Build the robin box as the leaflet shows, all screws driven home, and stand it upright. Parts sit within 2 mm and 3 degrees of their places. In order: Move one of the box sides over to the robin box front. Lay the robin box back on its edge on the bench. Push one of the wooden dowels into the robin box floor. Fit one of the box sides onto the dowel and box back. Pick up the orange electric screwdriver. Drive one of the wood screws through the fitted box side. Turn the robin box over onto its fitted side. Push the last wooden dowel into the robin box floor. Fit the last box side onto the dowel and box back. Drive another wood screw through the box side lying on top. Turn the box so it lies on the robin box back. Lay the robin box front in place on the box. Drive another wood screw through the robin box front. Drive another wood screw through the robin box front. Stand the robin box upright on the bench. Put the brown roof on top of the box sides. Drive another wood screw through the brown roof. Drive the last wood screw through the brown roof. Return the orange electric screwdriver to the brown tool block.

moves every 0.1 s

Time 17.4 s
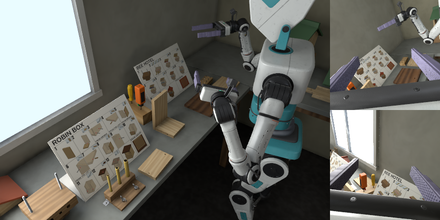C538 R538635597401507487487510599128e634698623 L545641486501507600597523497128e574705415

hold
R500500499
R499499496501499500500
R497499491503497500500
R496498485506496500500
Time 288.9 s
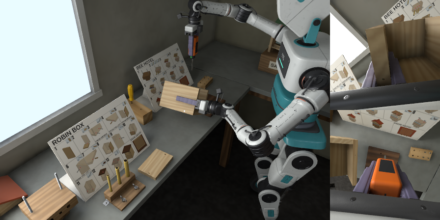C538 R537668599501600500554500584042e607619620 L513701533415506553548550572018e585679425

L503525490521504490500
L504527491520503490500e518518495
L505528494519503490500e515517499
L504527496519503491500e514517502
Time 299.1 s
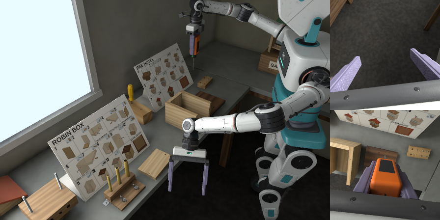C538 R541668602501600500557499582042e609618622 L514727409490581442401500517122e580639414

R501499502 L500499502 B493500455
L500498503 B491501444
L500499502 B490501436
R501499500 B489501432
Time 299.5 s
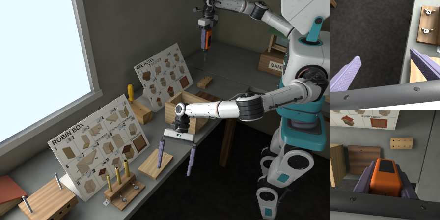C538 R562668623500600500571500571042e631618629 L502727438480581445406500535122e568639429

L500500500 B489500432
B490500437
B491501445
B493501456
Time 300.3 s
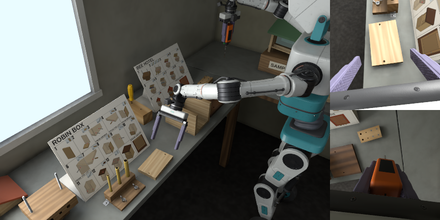C538 R594668642500600499585500553042e666618633 L494727476468581451416500555122e555639455

hold
hold
L494506491
L487513481
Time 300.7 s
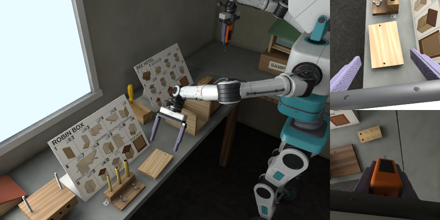C538 R594668642500600500585500553042e666618633 L492729473468581451416500555122e555639455

L483519473
L481522471
L484522476
L490520485
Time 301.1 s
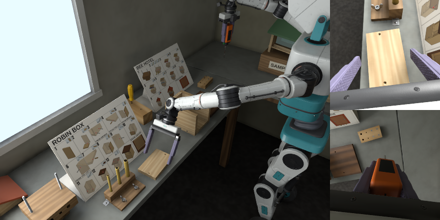C538 R594668642500600500585500553042e666618633 L484738462468581451416500555122e556645454

L495519492
L497517495
L498510498
hold
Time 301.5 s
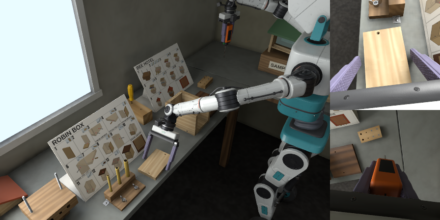C538 R594668642500600500585500553042e666618633 L483744460468581451416500555122e556649456

L500500500
L500500500500500500460
L500500500500500500460
L500500500500500500460
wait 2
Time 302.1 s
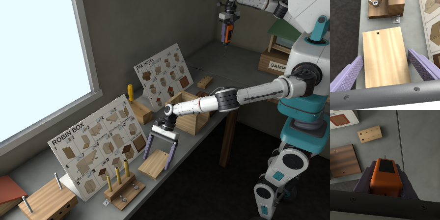C538 R594668642500600500585500553042e666618633 L483744460468581451416500555101e556649456

L501500500500500500460
L501500500500500500490
L500500499500500500490
L500500499500500500490
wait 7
L499499500
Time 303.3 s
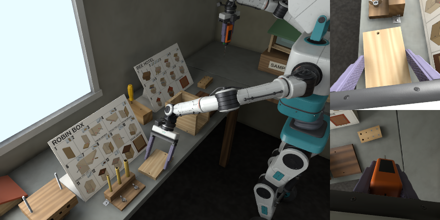C538 R594668642500600500585500553042e666618633 L483744460468581451416500555099e556649456

hold
hold
hold
L501489501
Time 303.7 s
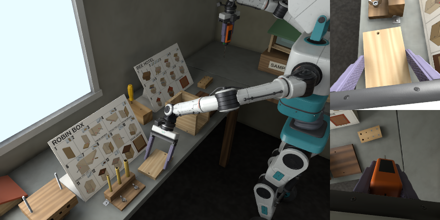C538 R594668642500600500585500553042e666618633 L483744460468581451416500555099e556649456

L502478505
L504472517
L508471530
L511467540e496482513
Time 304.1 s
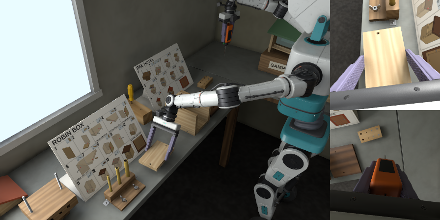C538 R594668642501600500585500553042e666618633 L485733467468581451416500555099e555643455

L512464545500501500500e496481518
L513463546500501499500e497481521
L514464546499501499500e498485523
L515464547e499486525
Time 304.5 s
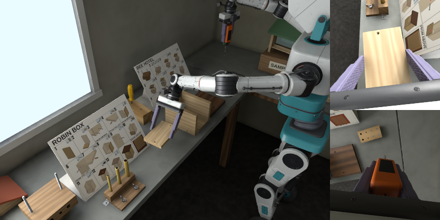C538 R594668642501600500585500553042e666618633 L491717488467581451417501556099e554635464

L516465547500501500500e500485526
L517468549500502500500e501486530
L519473550500502500500e502489534
L521481552500502500500e504492537
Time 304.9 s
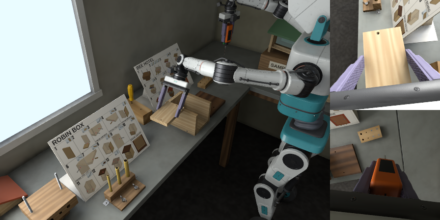C538 R594668642500600500585500553042e666618633 L499703510466581452419501558099e555629477

L523488553500502500500
L525496554500502500500
L525502554501502501500
L523506552501502501500
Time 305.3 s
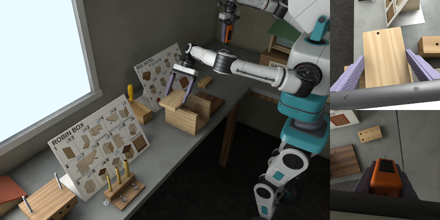C538 R594668642501600500585500553042e666618633 L510701534465581453420500561099e559630496

L521508546500502500500
L514512530
L506514514
L501509504
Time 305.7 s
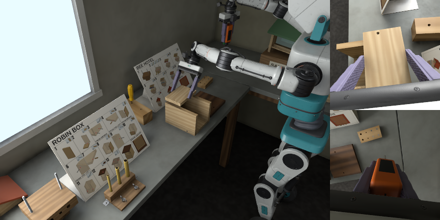C538 R594668642500600500585500553042e666618633 L517706548464581453421501562099e564635509

hold
hold
hold
hold
L501505500500501501500
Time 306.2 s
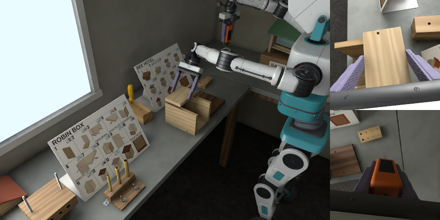C538 R594668642500600500585500553042e666618633 L517706548464581454422500562099e564635509

L501509501
L500507501
hold
hold
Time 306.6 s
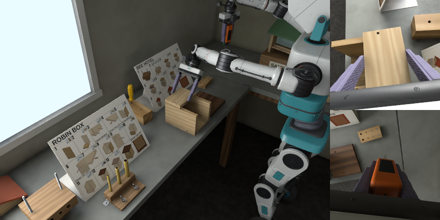C538 R594668642500600500585500553042e666618633 L517709548463581454422500563099e565637510

hold
L501501499
L501503499500500499500
hold
hold
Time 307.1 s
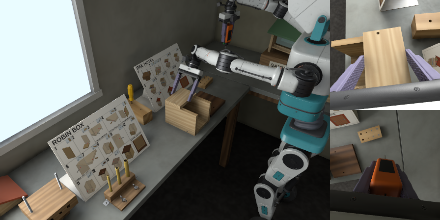C538 R594668642500600500585500553042e666618633 L517710548463581454422500563099e565637510

L500501500500500499519
hold
hold
L501501500501500500500
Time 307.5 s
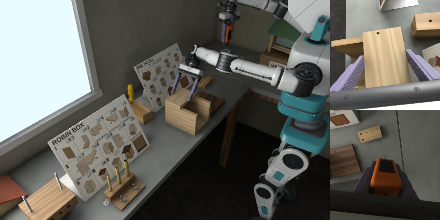C538 R594668642500600500585500553042e666618633 L517710548464581454422501563109e565637510

hold
hold
hold
hold
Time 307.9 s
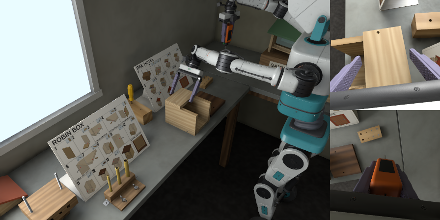C538 R594668642500600500585500553042e666618633 L518710548464581454422500562118e564637509

L499486499499500500500
L499473498499502500493
L501469496500510501500
L503471492499519502484
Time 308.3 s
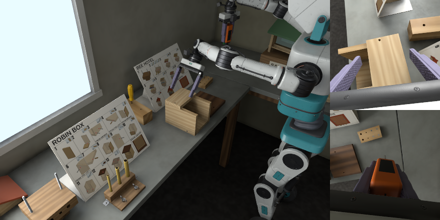C538 R594668642500600499585500553042e666618633 L518699547458580458429500571118e563631505

L505472490499525502500
L506473489500527503476
L507474489500527503500
L508474490499528502492
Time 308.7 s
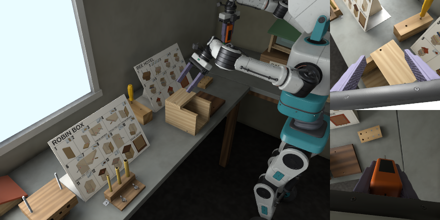C538 R594668642500600499585500553042e666618633 L520687542440578480464497593086e558619485

L508474491499528502500e501482452
L508474490499528503491e504485451
L509474490499528503500e506491448
L510474491499528502492
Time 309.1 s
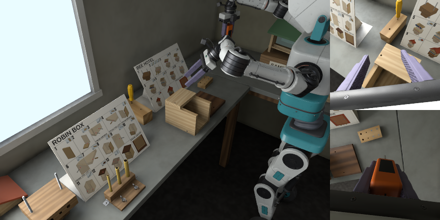C538 R594668642500600500585500553042e666618633 L524675538434574507508498600069e559613462

L510474491500527502500
L510474491500527503493
L509476492499525503500
L509479492499522502500
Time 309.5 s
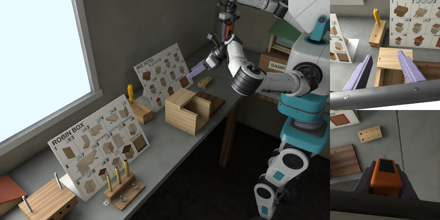C538 R594668642500600500585500553042e666618633 L528664534439572533547499589062e565617439

L507485494500517502500
L504490496500511501500
L502495499499505500500
L500499500500501500497
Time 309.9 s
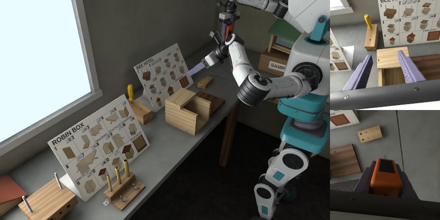C538 R594668642500600500585500553042e666618633 L530660533443571541559500581062e568621430

L500501500500500500500
hold
hold
hold
hold
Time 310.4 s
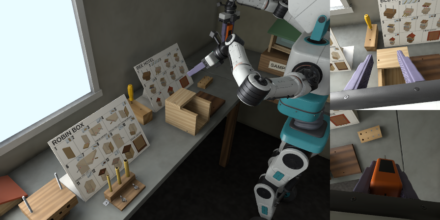C538 R594668642500600500585500553042e666618633 L530660533443571541559500581059e568621430

B505500502
B517500507
B531500512
B540501515
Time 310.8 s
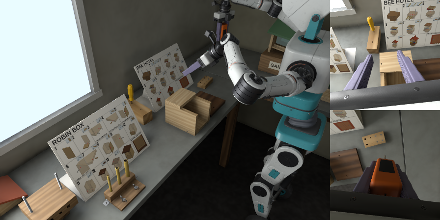C538 R583668645500600500583500555042e658618637 L522660534442571540557500582059e564621432

B540501515
B530500512
B514500506
hold
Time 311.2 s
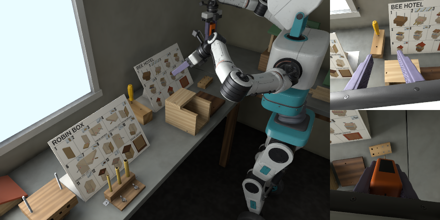C538 R569668649501600499582499558042e642618643 L511661536441571538554500584059e556621436

hold
L501499499
hold
hold
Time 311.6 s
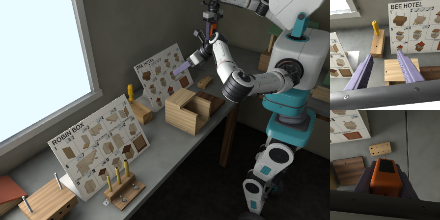C538 R571668649501600500582500558042e643618643 L512660536441571538554500584059e556621435

hold
R502510497500502500500
R502523494500505500500
R503536492500508500500
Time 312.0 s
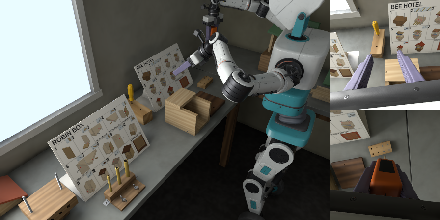C538 R571675647500600500585500553042e644621645 L512660536441571538554500584059e556621435

R504544489500510500500
R505547488500510500500
R505545488500510500500
R504535490500508500500
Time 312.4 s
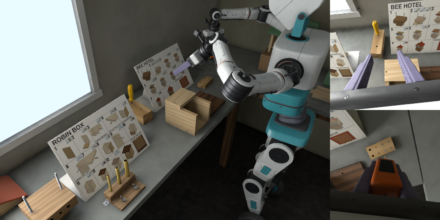C538 R573696642501600500592499540042e647630648 L512660536441571538554500584059e556621435

R502524494500505501500
R501511497
R501502499500501500500
hold
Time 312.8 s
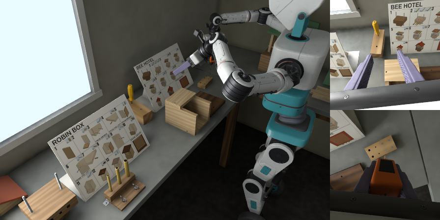C538 R573701641500600500593500536042e648633649 L512660536441571538554500584059e556621435

hold
hold
hold
R498507505499500500500
R497515510
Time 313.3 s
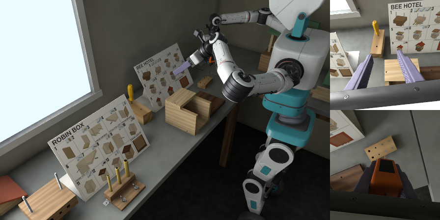C538 R573703642500600499593500536042e648633649 L512660536441571538554500584059e556621435

R498516508
R499511504
hold
R500500500
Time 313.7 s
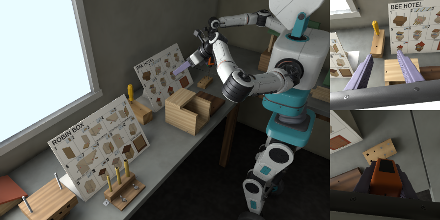C538 R572707644500600499593500536042e647636649 L512660536441571538554500584059e556621435

hold
hold
R500500499
R500501499
R500503499
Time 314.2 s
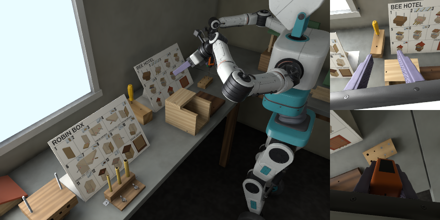C538 R572708644500600499593500536042e647636649 L512660536441571538554500584059e556621435

R501504500
R501505500
R501506500
hold
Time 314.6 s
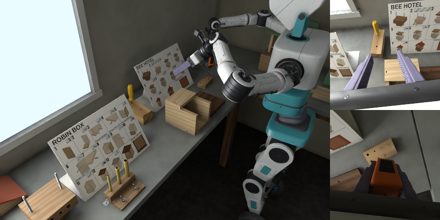C538 R572708643500600499593501536042e647636649 L513660535441571538554500584059e556621435

hold
hold
hold
hold
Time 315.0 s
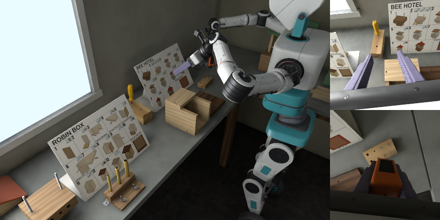C538 R572709643500600499593501537042e647637649 L513660535441571538554500584059e556621435

hold
R500502501
R500499501
R501494500
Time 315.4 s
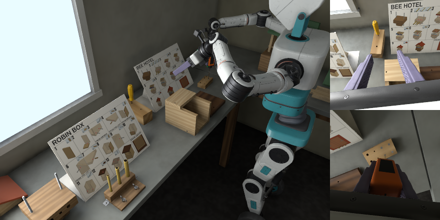C538 R573709644500600499593500536042e647637649 L512660536441571538554500584059e556621435

R501488500
R500481500
R499477500
R500477499
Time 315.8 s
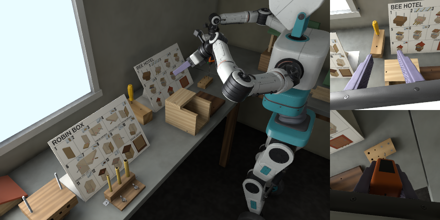C538 R573701644500600499593500536042e648634649 L512660536441571538554500584059e556621435

R501480497
R502484494
R503488492
R503493495
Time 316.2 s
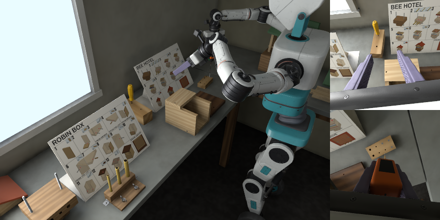C538 R573695641500600499593500536042e648631649 L512660536441571538554500584059e556621435

hold
hold
hold
R496489497500497500500
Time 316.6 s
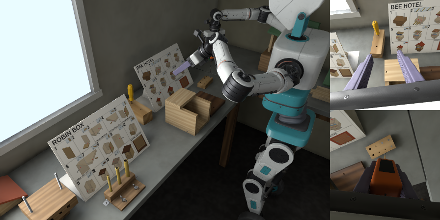C538 R574694641500600499593500537042e648630649 L512660536441571538554500584059e556621435

R492477495500494500500
R488465493500492500500
R485457491500490500500
R484454490501489500500
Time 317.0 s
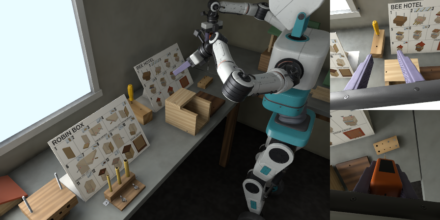C538 R568678638500600499587500549042e643624645 L512660536441571538554500584059e556621435

R485457491501489500500
R488466493500492500500
R492476495500495500500
R496488498500497500500
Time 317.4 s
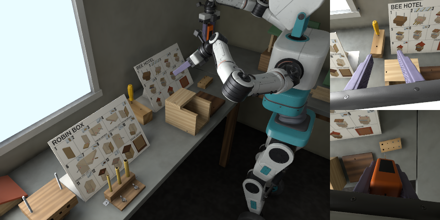C538 R563665635501600499581500559042e635617637 L512660536441571538554500584059e556621435

hold
hold
hold
hold
B500500503
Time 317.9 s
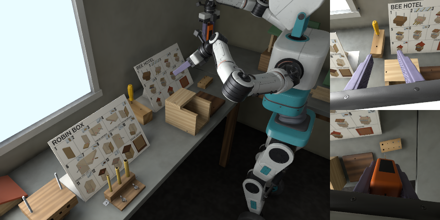C538 R563665635501600499581500559042e635617637 L512660536441571538554500584059e556621435

B500500510
B500500521
R499499498 L500500499 B500500533
L500500498 B500500543
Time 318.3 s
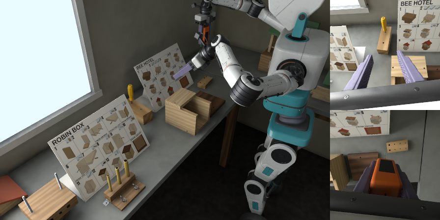C538 R554665627501600499576500565042e628617635 L512660524438571533547500588059e562621429

B500500552
B500500560
R500498499 L500500499 B500500566
B500500571
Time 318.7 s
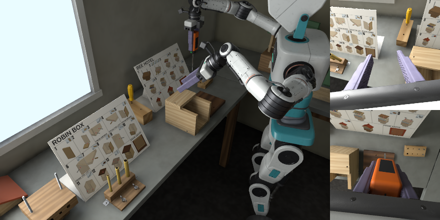C538 R536665604501600499562500579042e608617627 L514660495433571521530500595059e581621412

B500500574
B500500576
R500499500 B500500576
R500499500500499501500 B500500574
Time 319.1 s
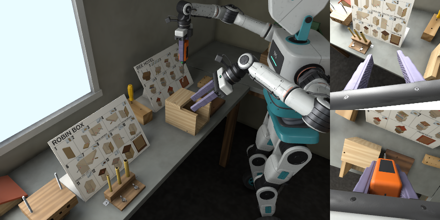C538 R520665572501600500542500591042e585617611 L525660461430571505507500600059e609621397

B500500571
B500500566
B500500559
B500500551
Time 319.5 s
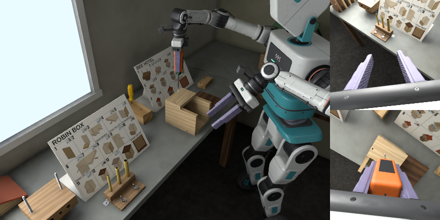C538 R513665544501600500522500598042e569617594 L540660436430571491487500599059e636621389

R500499501 B500500542
R500499501500501500500 L500500501 B500500532
R500499502 B500500521
B500500510
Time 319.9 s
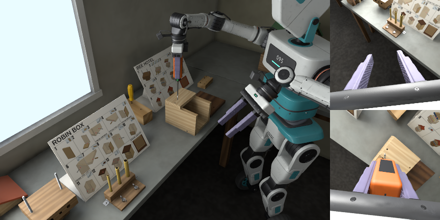C538 R512665531501600500514499599042e562617584 L548660425431571485478500598059e650621387

R500499502 L499499502
hold
L500500500
hold
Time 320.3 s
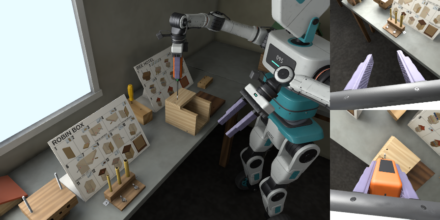C538 R512665532501600500514500599042e561617584 L548660426431571484478500598059e650621387

hold
hold
hold
R496505504
R492511508
